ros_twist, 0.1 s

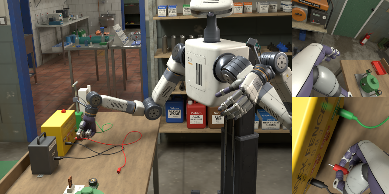R 626 -312 51, 65 46 -61, -32 -56 -77, 2, tips 18 34 106, 18 57 108, 7 46 62, -10 44 55, -22 42 51. L 326 492 426, 73 -44 -52, -46 -88 11, 96, tips 15 12 123, 21 -106 124, 4 -106 125, -13 -107 122, -28 -104 102. Base. Camera 949 1422 782, -36 -89 -29, -92 38 -4

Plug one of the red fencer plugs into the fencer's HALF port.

right_twist: {linear: {x: 0.044, y: -0.023, z: -0.007}, angular: {x: 0.03, y: 0.06, z: 0.05}}
right_gripper: {position: 0.000}
right_thumb: {thumb_x: 0.000, thumb_y: 0.000, thumb_z: 0.000}
right_index: {index_x: 0.000, index_y: 0.000, index_z: 0.000}
right_middle: {middle_x: 0.000, middle_y: 0.000, middle_z: 0.000}
right_ring: {ring_x: 0.000, ring_y: 0.000, ring_z: 0.000}
right_little: {little_x: 0.000, little_y: 0.000, little_z: 0.000}
left_twist: {linear: {x: 0.000, y: 0.000, z: 0.000}, angular: {x: 0.00, y: 0.00, z: 0.00}}
left_gripper: {position: 0.096}
left_thumb: {thumb_x: 0.000, thumb_y: 0.000, thumb_z: 0.000}
left_index: {index_x: 0.000, index_y: 0.000, index_z: 0.000}
left_middle: {middle_x: 0.000, middle_y: 0.000, middle_z: 0.000}
left_ring: {ring_x: 0.000, ring_y: 0.000, ring_z: 0.000}
left_little: {little_x: 0.000, little_y: 0.000, little_z: 0.000}
cmd_vel: {linear: {x: 0.000, y: 0.000}, angular: {z: 0.00}}
